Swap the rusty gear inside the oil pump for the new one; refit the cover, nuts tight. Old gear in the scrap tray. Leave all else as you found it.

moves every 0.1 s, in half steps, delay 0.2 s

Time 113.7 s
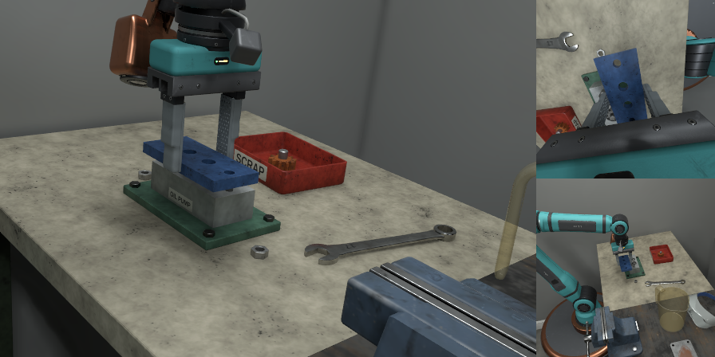C520 R488562425500600499424499435058

R500516544
R499512517
R499506504
hold
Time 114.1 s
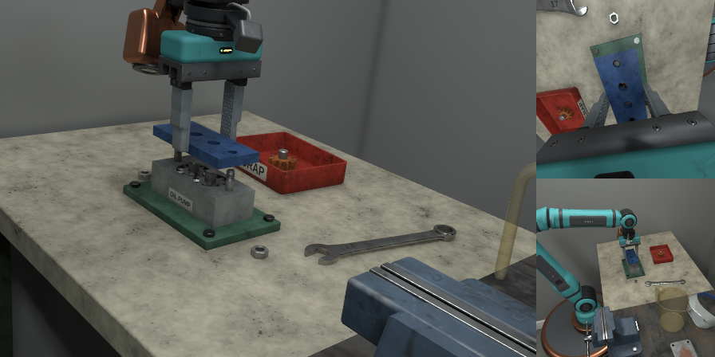C520 R488563441500600499424499435058

hold
hold
R498504499
R498512499
R498526499
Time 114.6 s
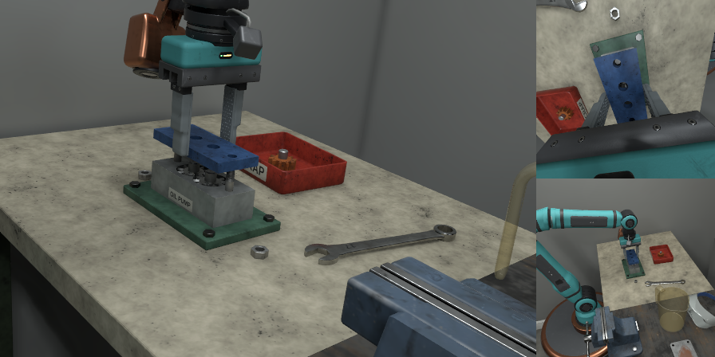C520 R488564441500600500424500435058

R500534500
R500534500
R499526498
R499514498
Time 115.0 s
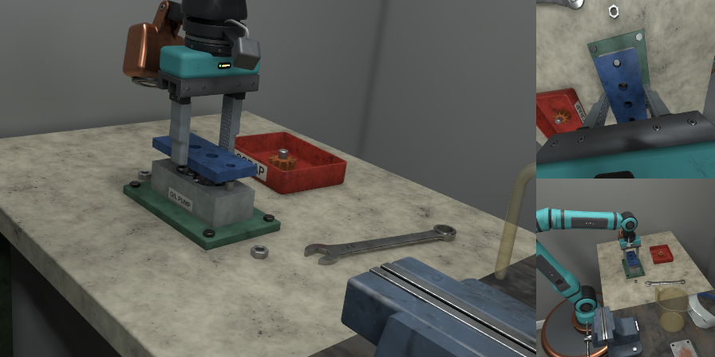C520 R488568441500600500424499435058

hold
hold
R498500499500500500520
hold
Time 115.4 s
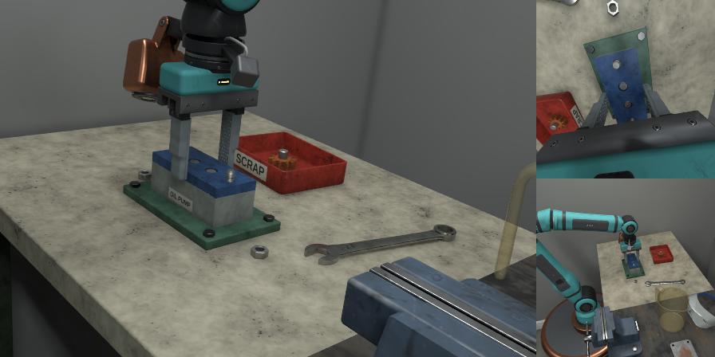C520 R488572441500600500424500435058

hold
hold
R500496500
R500482500502498499500
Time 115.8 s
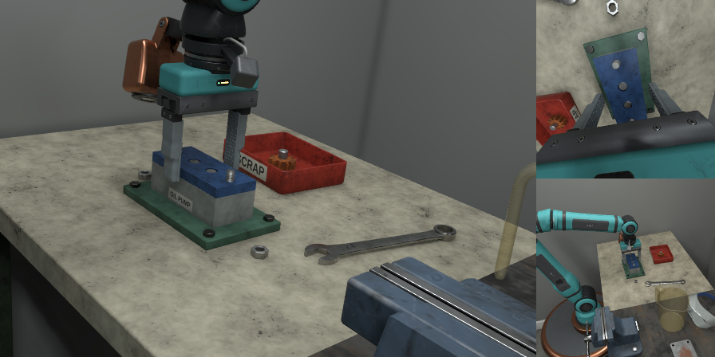C520 R488572441500600500424499435078

R497466503502494499500
R484448517500480500500
R467444536500466500500
R442462566500456500500
R423486588500454500460
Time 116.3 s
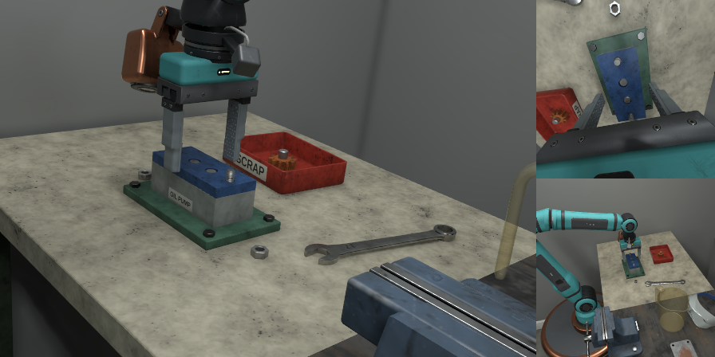C520 R487568442500600500426500432078

R413522597500452500460
R413550597500450500464
R432568575501450502500
R457570547501452502500
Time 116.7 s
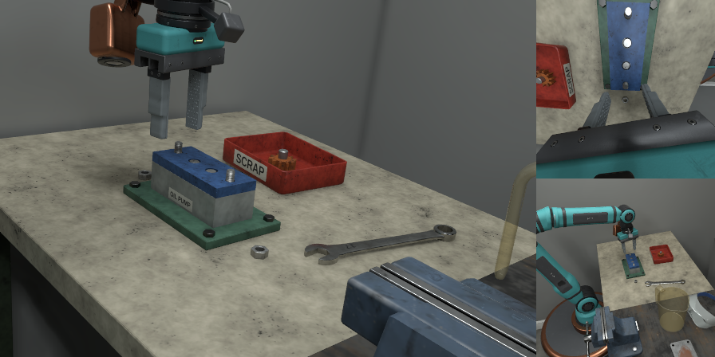C520 R476564455500600500446500416044

R481552520502464501500
R493534504
R498514499
R499506498
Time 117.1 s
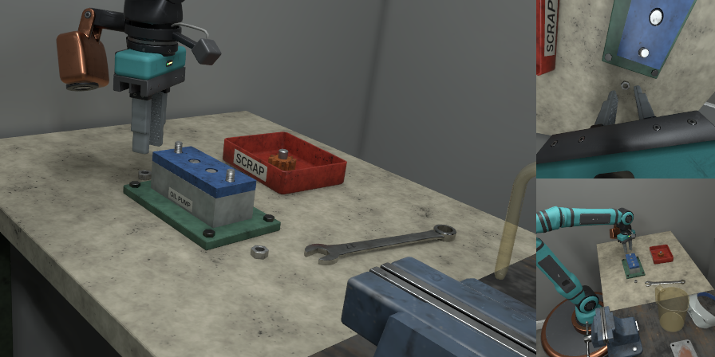C520 R468575465500600499471499404029

hold
hold
hold
R498510499
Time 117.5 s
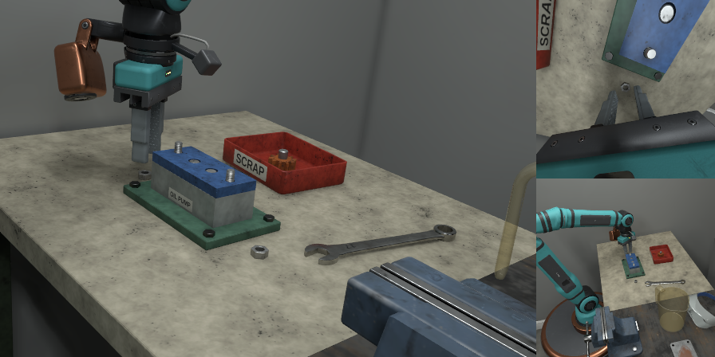C520 R467577465500600500474500403029

R498522501
R498532501500502500500
R500532500
R499524498
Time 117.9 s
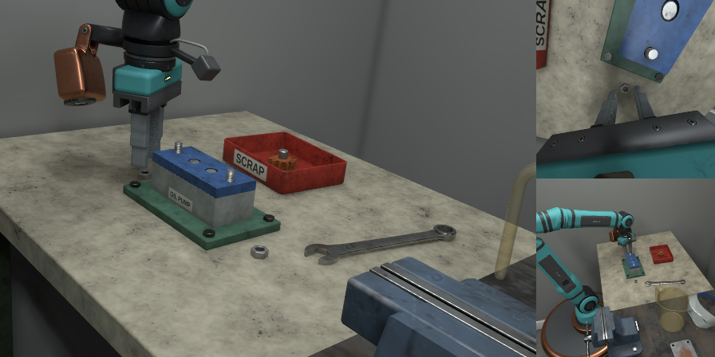C520 R467579465500600500474500403029

R499516498
R498508499
hold
hold
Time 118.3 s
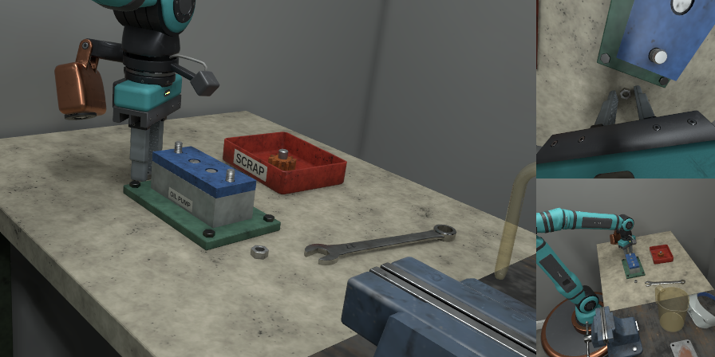C520 R467584465500600500473500404029

hold
R499498498500500500470
hold
hold
hold
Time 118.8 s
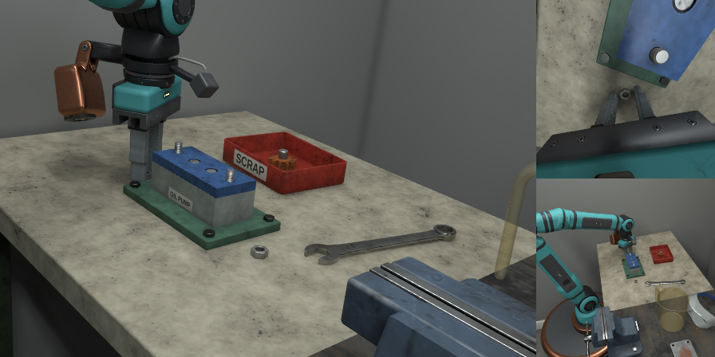C520 R467584465500600500473500404024

R500496500500498500500
R500480500500488500500
R499458498500472500500
R506418490500444500500
R516388477500420500500
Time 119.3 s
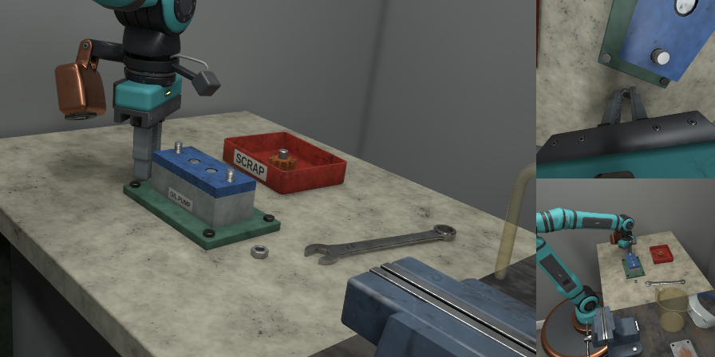C520 R468583465500600500476500403016

R537386454500404500500
R554410435500398500500
R558454432499400498500
R548490441499406498500
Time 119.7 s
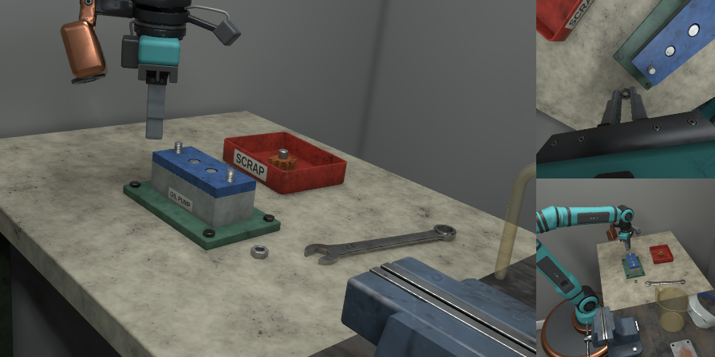C520 R471566460499600501521501402016

R529510463497432497500
R514514482
R504510493
R499506498500498500500
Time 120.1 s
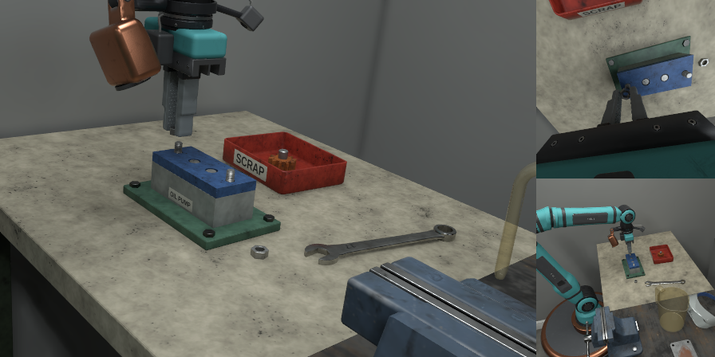C520 R479564451500600500567500425016

hold
hold
hold
hold
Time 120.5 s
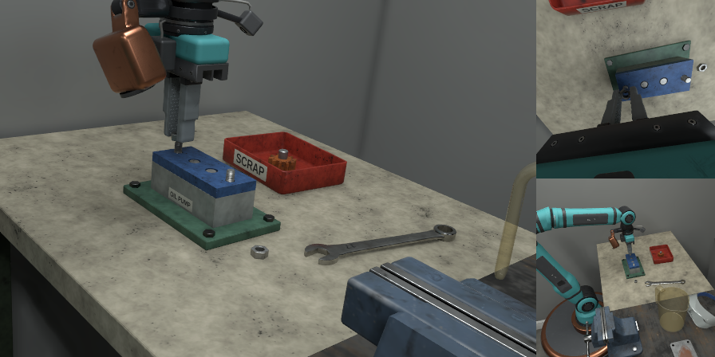C520 R479565451500600500567500426016

R500502500
R500506500
R500510500
R500512500
R499512498500502500500
R499510498500516500500
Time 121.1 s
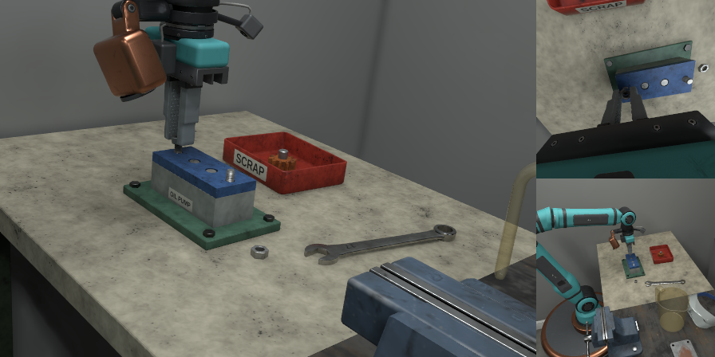C520 R479566451500600500567500426016

R498504499500536500500
R499502498500574500500
R499502498500608500500
R499502498500632500500
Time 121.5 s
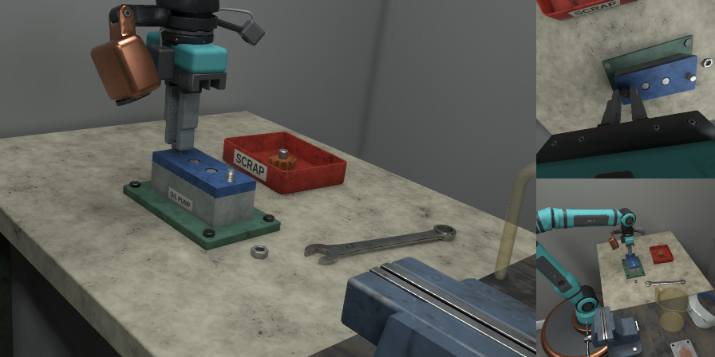C520 R479567451500600500558500419016

R499502498500640500500
R499502498500642500500
R499502498500642500500
R499502498500644500500
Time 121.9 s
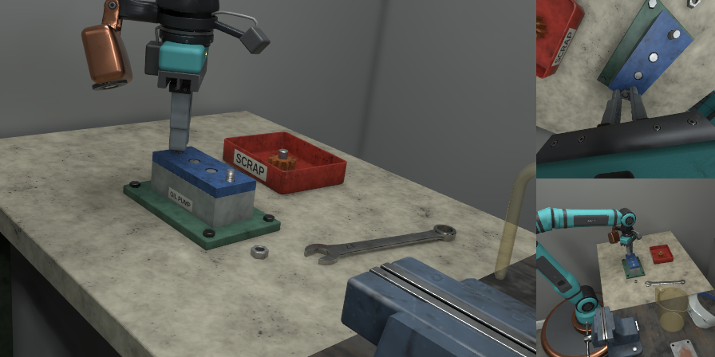C520 R479567451500600500489500401016

R498502499500644500500
R498502499500644500500
R498502499500642500500
R498502499500642500500
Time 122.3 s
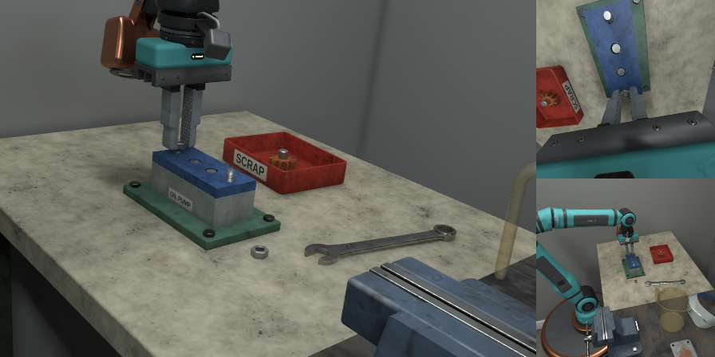C520 R479567451500600500419500441016

R498500499500642500500
R498500499500644500500
R498500499500644500500
R498500499500642500500
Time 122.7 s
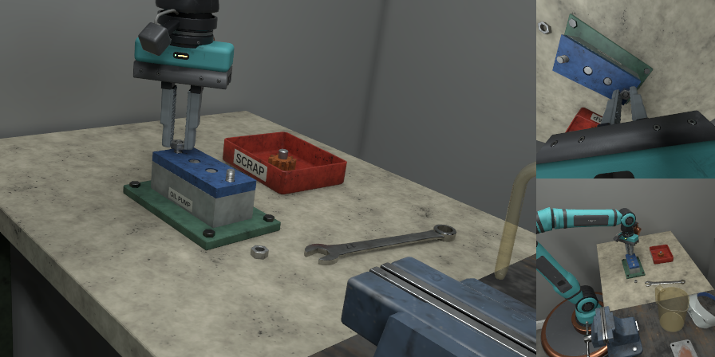C520 R479567451500600500404500529016

R498500499500642500500
R498500499500642500500
R498500499500642500500
R498500499500642500500
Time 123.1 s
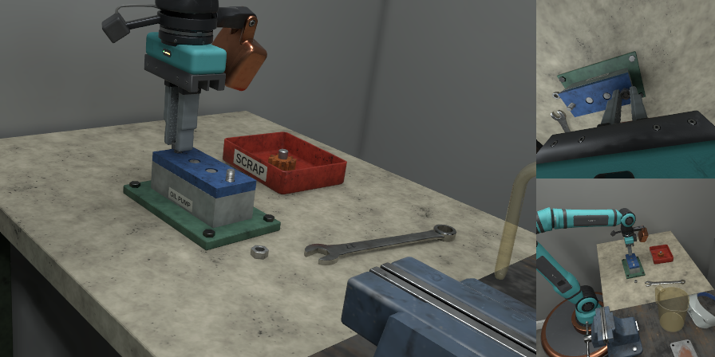C520 R479567451500600500448500585016

R498500499500642500500
R499500498498642501500
R499500498498642501500
R499500498498642501500
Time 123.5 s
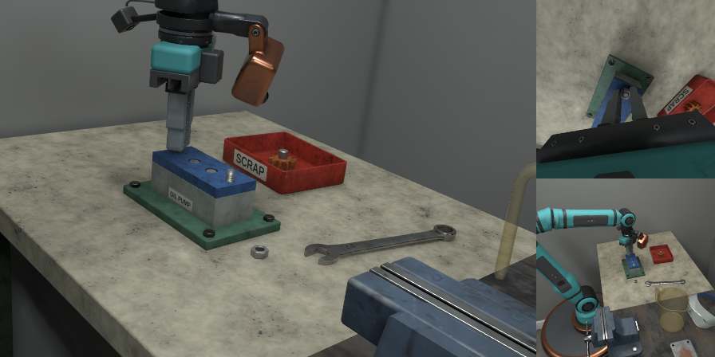C520 R479567451500600500528499596016

R499500498500642500500
R499500498500642500500
R499500498500642500500
R499500498500640500500
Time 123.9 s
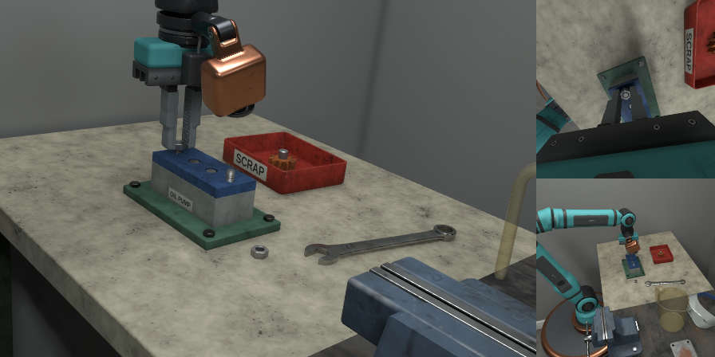C520 R479568451500600500590500545016

R499500498500620500500
R498500499501590502500
R498500499501554502500
hold
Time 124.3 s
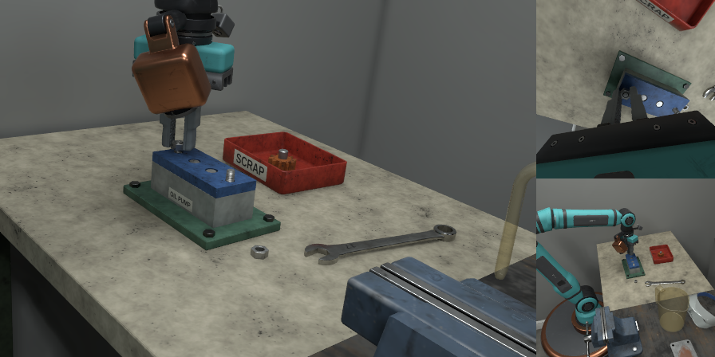C520 R479568451500600500593500464016

R498500499500510500500
hold
hold
hold
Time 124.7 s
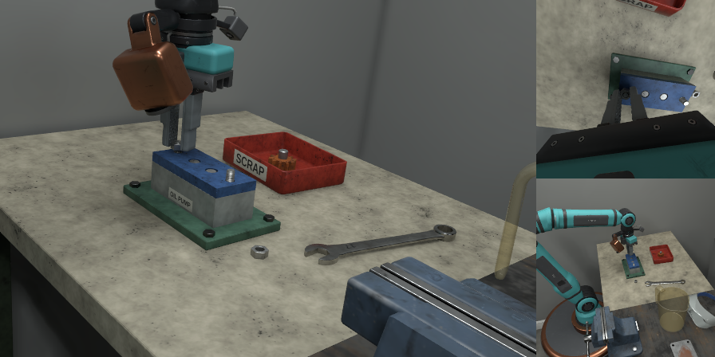C520 R479568451500600500589500454016

R498500499500482500511
R498500499500460500500
R499500498500422500500
R499498498500392500500
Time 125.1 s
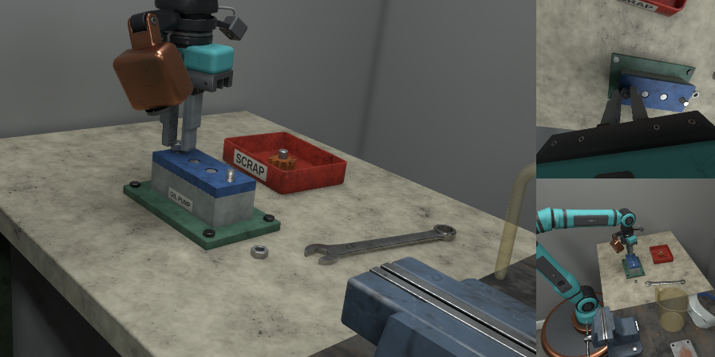C520 R479568451500600500590500457026

R499498498500370500500
R498498499500362500500
R498498499500358500500
R498498499500358500500
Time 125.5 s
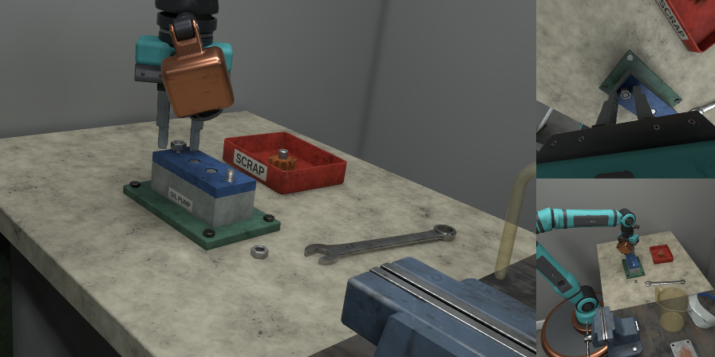C520 R479568451500600500599500517027

R500498500500358500500
R500498500500358500500
R500498500500358500500
R498498499502360499500
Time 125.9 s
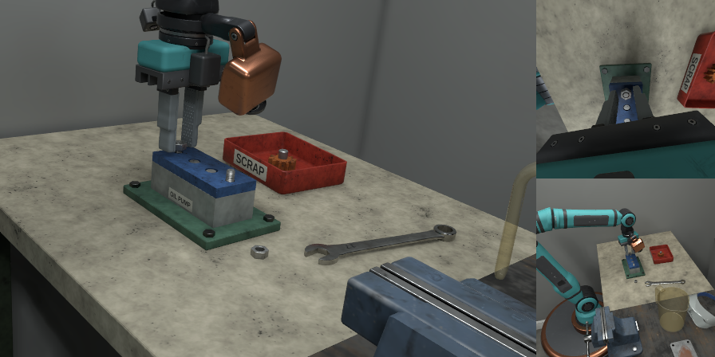C520 R479568451499600500555500584027

R498498499502360499500
R499496498502360499500
R499496498500358500500
R499498498500358500500
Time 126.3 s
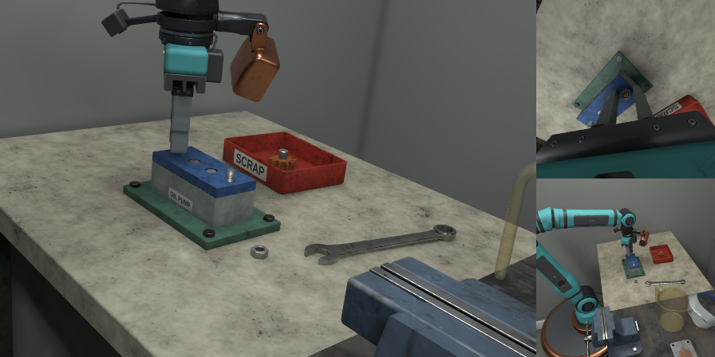C520 R479568451500600500466500594027

R498498499500358500500
R498498499502358499500
R499498498502360499500
R499498498500360500500
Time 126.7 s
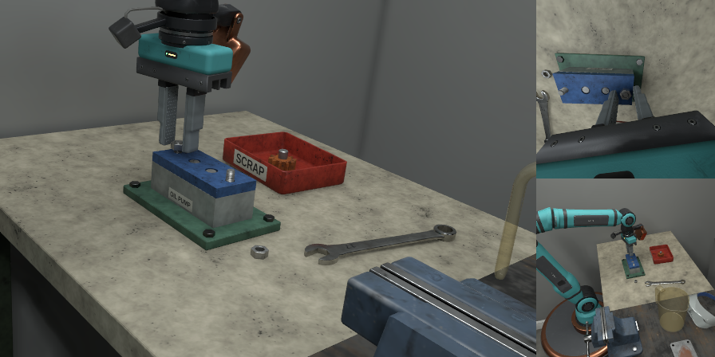C520 R479568451500600499412500548027

R500498500500360500500
R498498501500358500500
R500498500500358500500
R499498498500358500500
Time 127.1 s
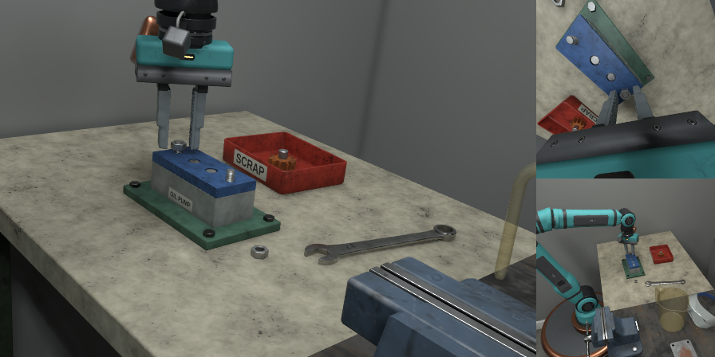C520 R479568451500600500405500469027

R499498498500358500500
R498498499498364501500
R498498499498388501500
R498498501498420501500
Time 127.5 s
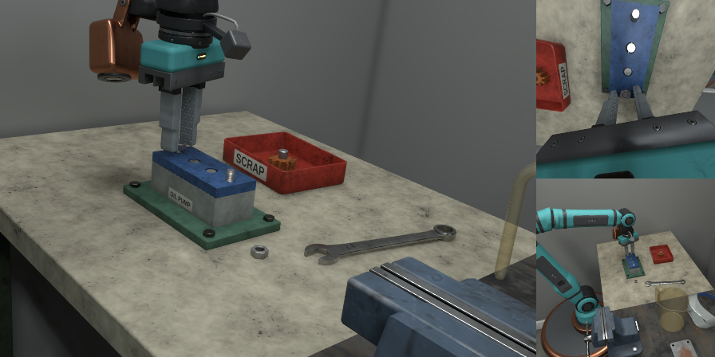C520 R479567451500600500459500409027

R500498500500456500500
R500498500500480500500
hold
hold
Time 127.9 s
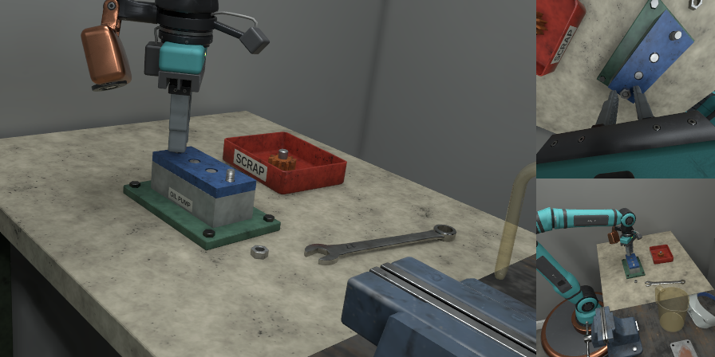C520 R479567451500600500503500400027

hold
R498498499500518500473
R498498499500538500500
R499498498500576500500
R499500498500608500500
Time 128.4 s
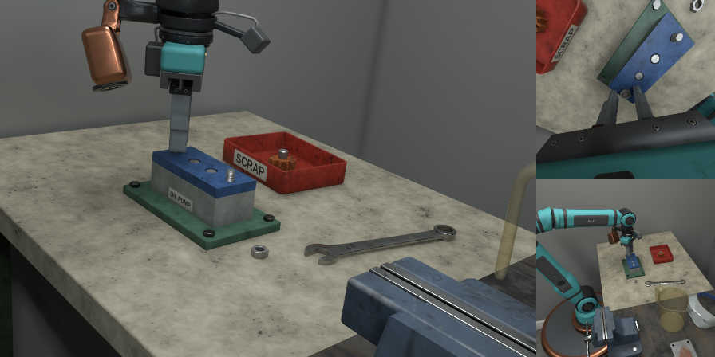C520 R479567451500600500503500400026

R499500498500630500500
R499500498500640500500
R499500498500642500500
R499500498500642500500
